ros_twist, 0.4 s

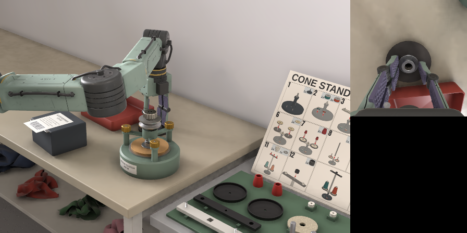R 693 -172 830, 0 0 -100, -98 19 0, 41. Base. Camera -433 -1293 1571, 67 62 -42, 69 -73 2

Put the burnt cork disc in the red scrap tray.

twist: {linear: {x: 0.001, y: 0.001, z: -0.002}, angular: {x: 0.00, y: 0.00, z: 0.00}}
gripper: {position: 0.017}
cmd_vel: {linear: {x: 0.000, y: 0.000}, angular: {z: 0.000}}
